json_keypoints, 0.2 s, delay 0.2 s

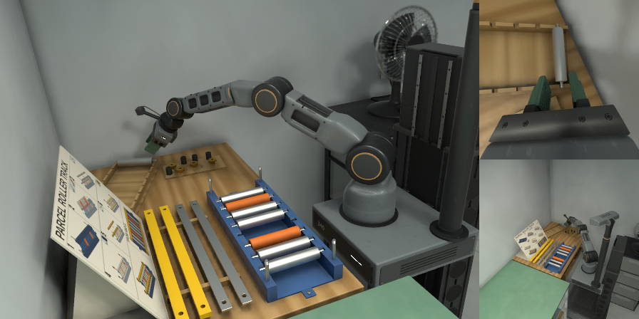R 565 -539 90, 56 -40 -72, -29 -91 28, 34. Base. Camera 691 813 616, -28 -86 -42, -94 34 -8
{"arm": {"points": [496.8, -490.7, 176.5, 572.4, -514.7, 82.5, 556.7, -563.8, 97.7]}, "base": [0.0, 0.0, 0.000]}

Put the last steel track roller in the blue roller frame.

{"arm": {"points": [497.9, -498.3, 154.2, 577.9, -523.8, 64.4, 559.1, -572.4, 77.5]}}
